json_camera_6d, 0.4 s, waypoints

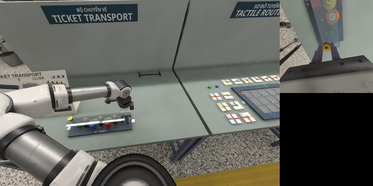R -77 137 644, 0 70 72, -14 -71 69, 26. Base. Camera 1473, 0 -69 -72
{"arm": {"position": [-0.077, 0.137, 0.644], "rotation": [-0.990, 0.104, -0.099, -0.144, -0.711, 0.688], "gripper": 0.026}, "base": [0.000, 0.000, 0.000]}

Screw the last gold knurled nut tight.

{"arm": {"position": [-0.078, 0.137, 0.645], "rotation": [-0.702, -0.508, 0.499, 0.712, -0.506, 0.486], "gripper": 0.000}, "base": [0.000, 0.000, 0.000]}
